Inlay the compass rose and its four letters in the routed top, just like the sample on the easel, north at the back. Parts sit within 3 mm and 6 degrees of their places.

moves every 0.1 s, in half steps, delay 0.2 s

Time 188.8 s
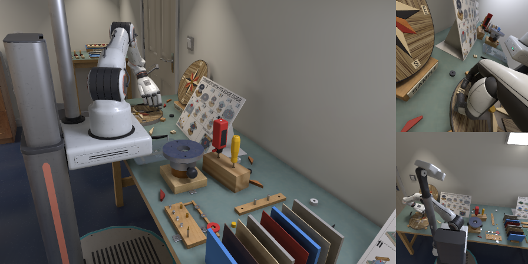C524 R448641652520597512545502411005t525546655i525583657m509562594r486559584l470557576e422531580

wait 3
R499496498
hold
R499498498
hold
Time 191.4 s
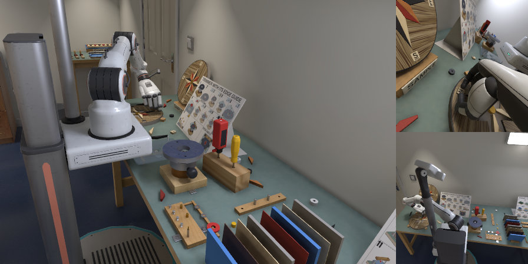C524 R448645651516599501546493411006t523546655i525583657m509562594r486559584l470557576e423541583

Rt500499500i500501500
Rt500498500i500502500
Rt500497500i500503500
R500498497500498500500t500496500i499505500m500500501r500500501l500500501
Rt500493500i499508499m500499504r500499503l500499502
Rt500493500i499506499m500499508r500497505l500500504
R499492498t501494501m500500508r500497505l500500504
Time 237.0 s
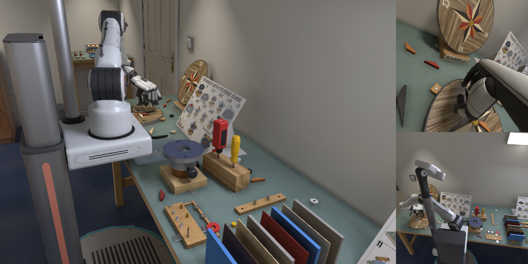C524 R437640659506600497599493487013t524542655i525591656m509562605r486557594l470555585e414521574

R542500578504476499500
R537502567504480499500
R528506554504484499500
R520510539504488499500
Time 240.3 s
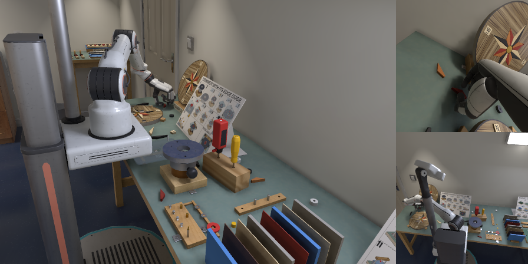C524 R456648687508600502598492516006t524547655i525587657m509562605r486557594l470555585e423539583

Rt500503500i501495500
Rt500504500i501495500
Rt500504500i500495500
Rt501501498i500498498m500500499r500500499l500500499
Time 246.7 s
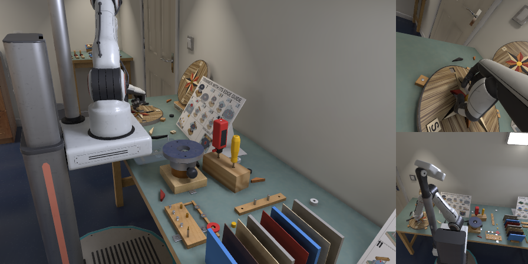C524 R414643643504599509544490589011t524543655i525589657m509562602r486557591l469556582e414495551

R528448495496504498500m500500502r500500502l501499502
R542440490493504497500
R556430485493504497500
R567420480492504499500
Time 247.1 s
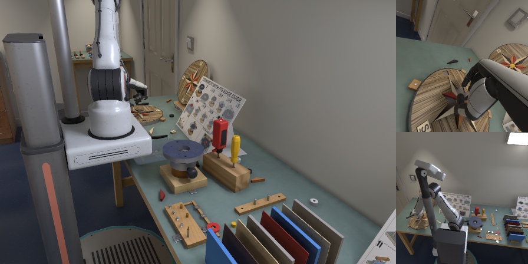C524 R418634642505600507545491589011t524544655i525590656m509561605r486557594l470556584e416491546

R575416472492504499500
R579416467492502499500
R585420458490502497500
R588424451489500498500
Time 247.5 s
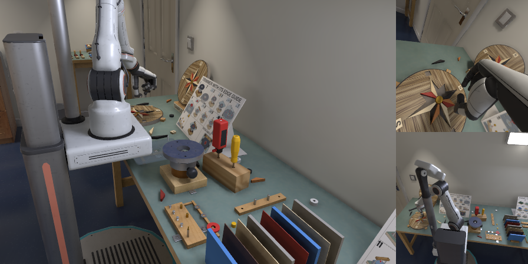C524 R433617637506600502548495588011t524544655i525590656m509561605r486557594l470555585e423483532

R587430444490500500500
R587436439492500499500
R586440435492498499500
R584442431493498500500
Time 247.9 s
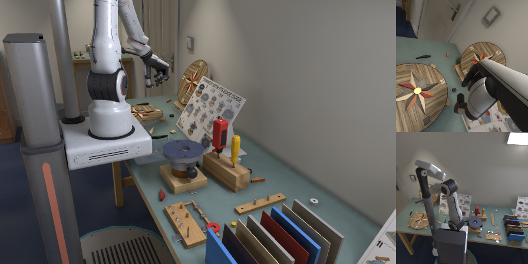C524 R451601626506600496548500588011t524544655i525590656m509561605r486557594l470555585e427478515

R584448424491498501500
R586454420492498499500
R585458416493498500500
R582464411493498500500
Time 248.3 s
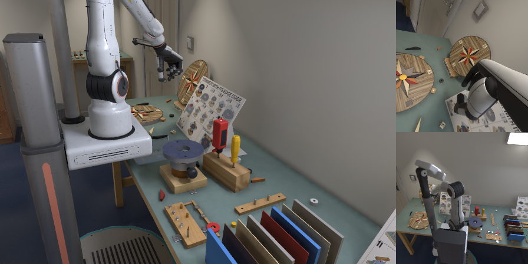C524 R469589611506600492546504589011t524544655i525590656m509561605r486557594l470555585e426476499

R579470408493496500500
R577476404494496502500
R579482401496496501500
R577488397496496501500
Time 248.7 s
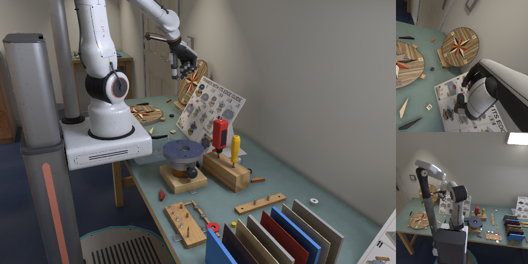C524 R487582593505599489543507590011t524544655i525590656m509561605r486557594l470555585e420477489

R575492394497496502500
R574496392498496504500
R569502393499494506500
R567510394499492508500
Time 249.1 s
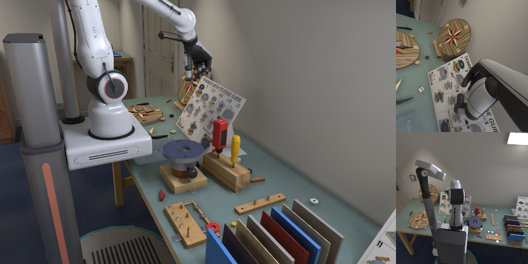C524 R503579571504599490540508591011t524544655i525590656m509561605r486557594l470555585e414478488

R569518393499488508500
R571522392499484506500
R569526396501482504500
R567530394502480503500
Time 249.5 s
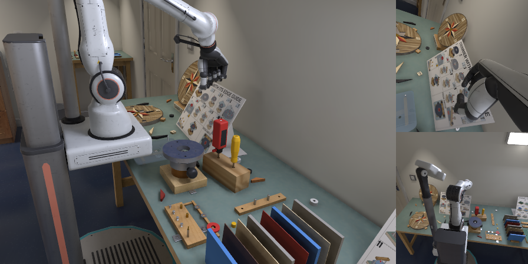C524 R517581549500600492532508594011t524544655i525590656m509561605r486557594l470555585e418477495

R567534397504478502500
R566538400506476501500
R562544408504474499500
R558550413503474498500
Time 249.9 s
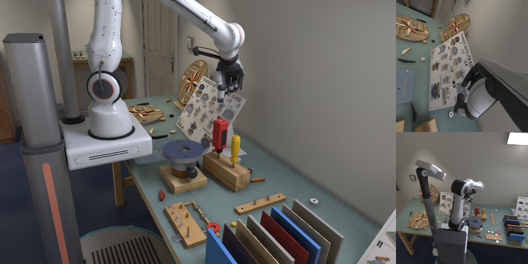C524 R532587528500600496517504598011t524544655i525590656m509561605r486557594l470555585e436477498

R554556421503476498500
R554562423503478498500
R552570424502482499500
R550578426502484499500
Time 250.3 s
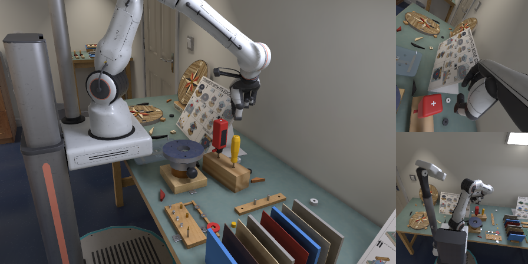C524 R545598510502600501498499600011t524544655i525590656m509561605r486557594l470555585e459483493

R548588430502486499500
R545590435502490499500
R539592441503492500500
R534590444503494500500
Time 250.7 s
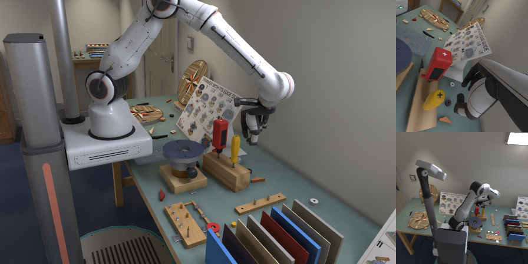C524 R557616495502600504486496599011t524544655i525590656m509561605r486557594l470555585e479496484

R527578454503498500500
R519564465501500502500
R510550476500500500500
R505540482500500500500
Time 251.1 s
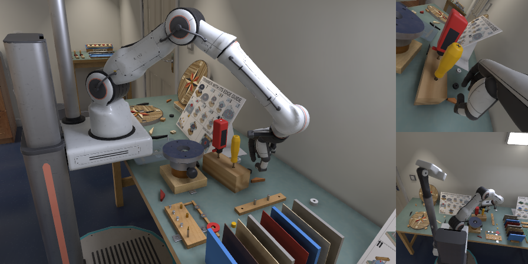C524 R564634484500600508483492598011t524544655i525590656m509561605r486557594l470555585e494512475

R502526489
R501516494
R497506500
hold
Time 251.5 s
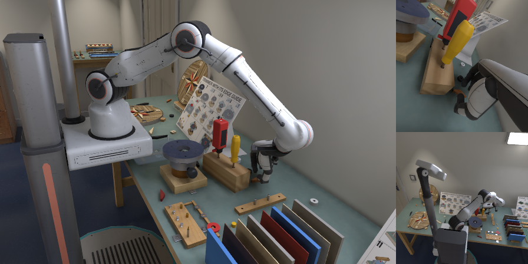C524 R566642480499600509483491598011t524544655i525590656m509561605r486557594l470555585e498521471

hold
hold
R498498501
R500502507
R502508520
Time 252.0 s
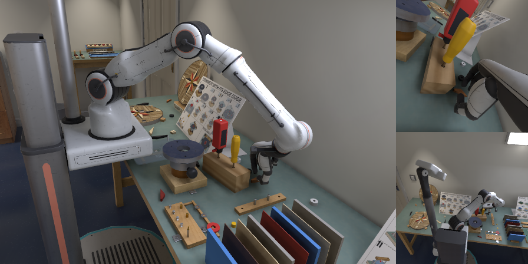C524 R566643480499600508483492598011t524544655i525590656m509561605r486557594l470555585e499521471

R501512526
R500516517
R499516506502500499500
R497512500
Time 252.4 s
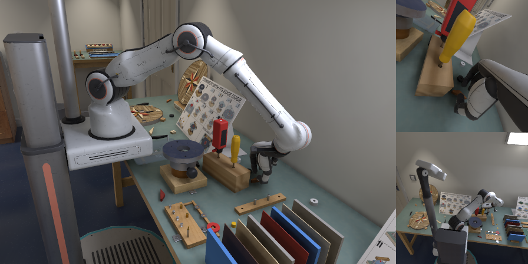C524 R566645484499600508483492598011t524544655i525590656m509561605r486557594l470555585e500522473

R497504500
R497500500500500500500
hold
R498498501
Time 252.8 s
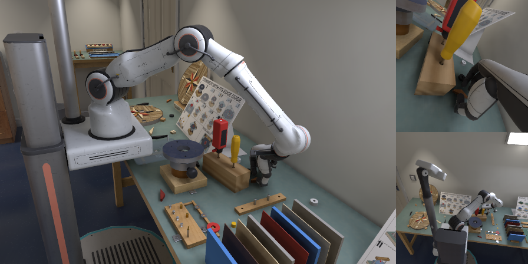C524 R567648484499600509483491598011t524544655i525590656m509561605r486557594l470555585e500524472

hold
hold
hold
R494498502
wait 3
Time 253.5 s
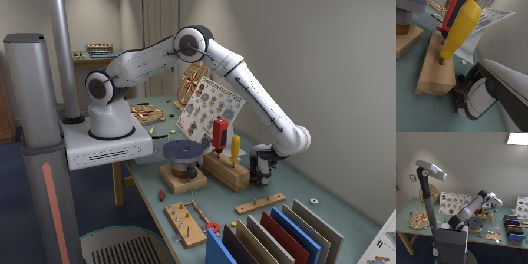C524 R566648484499600509483491598011t524544655i525590656m509561605r486557594l470555585e501524472

Rt500505500i500495500
hold
Ri500495500
Rt500502500i501495500
Rt500502500i501495500
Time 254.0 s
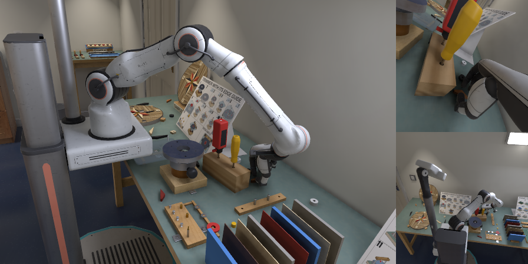C524 R566648484499600509483491598005t524548655i525587657m509561605r486557594l470555585e500524472

Rt500503500i501495500
Rt500503500i500495500
Rt500499500i500499500
Rt500501499i500498498m500500499r500500498l500500499
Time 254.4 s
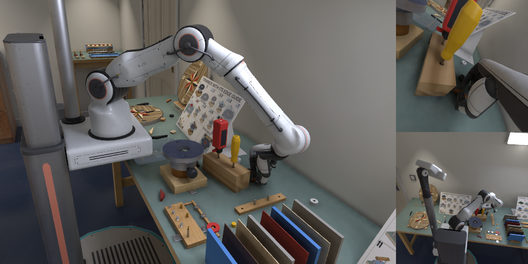C524 R566648484499600509483491598000t524550655i526581657m509561605r486557594l470555585e500524472

Rm500500497r500500497l500501497
Rt500503499i500497499m500500496r500500496
Rm500500496r500501497l500501497
Rr500501498
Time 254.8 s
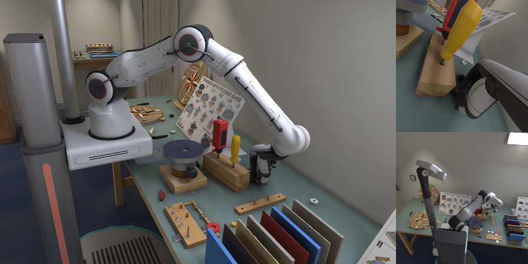C524 R566648484499600509483491598000t524550655i526581657m509562603r486557591l470556582e500524472

hold
hold
R497490500
R497482502
R491468509496502498500
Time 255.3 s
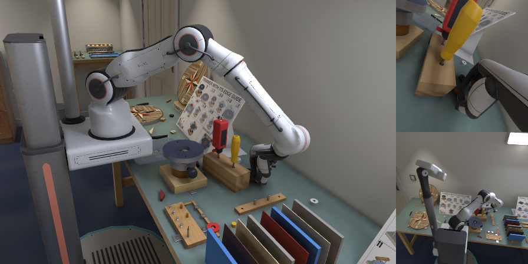C524 R566648484499600509483491598000t524550655i526580657m509562600r486558589l469557580e500524472

R485460518492506499500
R480448524487508499500
R475438530486510500500
R469422536480514499500
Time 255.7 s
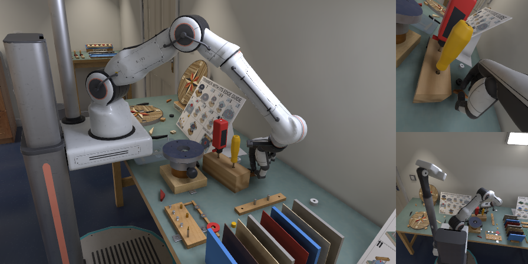C524 R564641487500600505486495599000t524550655i526580657m509562600r486558589l469557580e497517475

R464410540477518499500
R458396544476518500500
R455394544477518502500
R455400544478520500500
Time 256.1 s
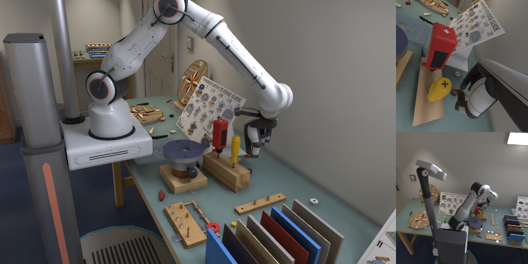C524 R558624493500599489497511599000t524550655i526580657m509562600r486558589l469557580e484499484

R454410542478522500500
R452426543478524500500
R452440543481524501500
R450454547484526501500
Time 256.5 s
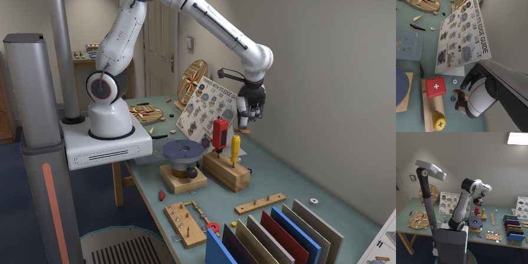C524 R548603502498596473513527595000t524550655i526580657m509562600r486558589l469557580e462484494

R448464551485528503500
R444474559488528504500
R439480570490530502500
R434486576491532501500
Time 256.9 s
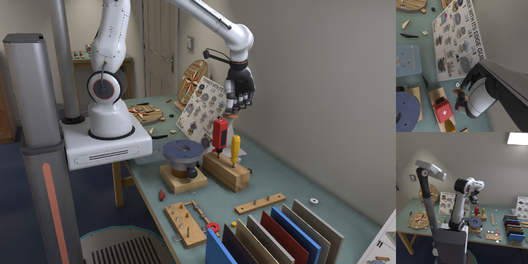C524 R536594512490592462531539587000t524550655i526580657m509562600r486558589l469557580e445479499

R433490581491534501500
R434496583493536500500
R435500582496538501500
R437504581500542503500
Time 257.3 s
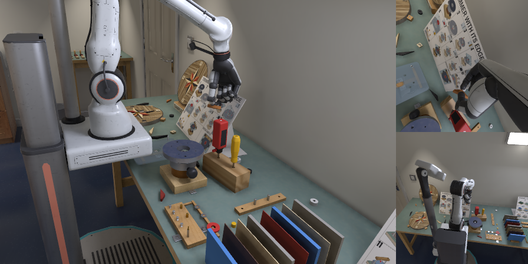C524 R521591529480589458551546573000t524550655i526580657m509562600r486558589l469557580e433477500

R439506577500546503500
R438512572501548504500
R436514569501550504500
R435518568502552503500
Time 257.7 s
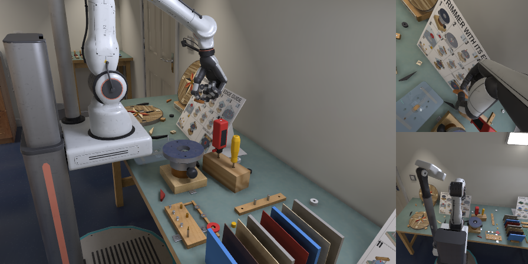C524 R507592546467587465570548552000t524550655i526580657m509562600r486558589l469557580e428476499

R435520565504552502500
R433522564504554502500
R433524564503552500500
R432526563503552500500
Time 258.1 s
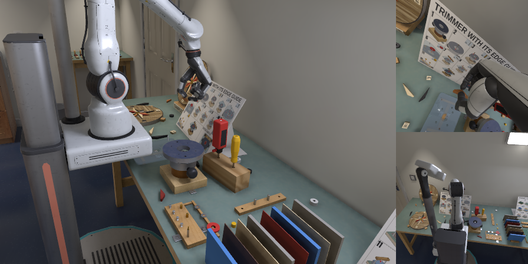C524 R492596562454587481584549523000t524550655i526580657m509562600r486558589l469557580e428476499

R432526560503552500500
R431528558503552500500
R430532557502552499500
R431534555500550497500
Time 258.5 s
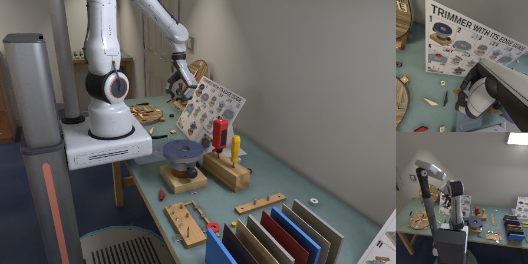C524 R477602577451587500587548489000t524550655i526580657m509562600r486558589l469557580e429477501

R431536555498550497500
R428538560497552495500
R429538562494552492500
R428538560493554490500
